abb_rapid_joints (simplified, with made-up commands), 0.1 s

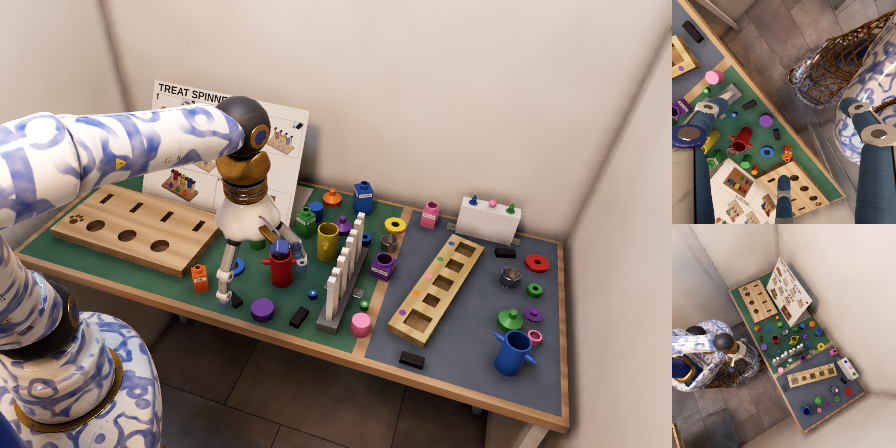R joints -10 -28 -66 119 -26 75 -135, 135 -300 271, 0 0 -100, 2 100 0, 136, tips 0 -76 147, 66 38 147, -66 38 147. Torso joints 530. Base. Camera -413 -340 838, 74 -12 -66, -12 -99 5
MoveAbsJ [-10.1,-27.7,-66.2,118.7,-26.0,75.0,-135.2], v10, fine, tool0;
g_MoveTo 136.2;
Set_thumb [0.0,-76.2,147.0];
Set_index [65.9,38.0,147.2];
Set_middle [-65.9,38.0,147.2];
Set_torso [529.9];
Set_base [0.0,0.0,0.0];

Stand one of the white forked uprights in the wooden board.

MoveAbsJ [-26.8,-21.8,-85.2,114.4,-23.6,69.0,-132.2], v800, fine, tool0;
g_MoveTo 119.3;
Set_thumb [0.0,-67.2,146.0];
Set_index [56.9,33.0,146.2];
Set_middle [-56.9,33.0,146.2];
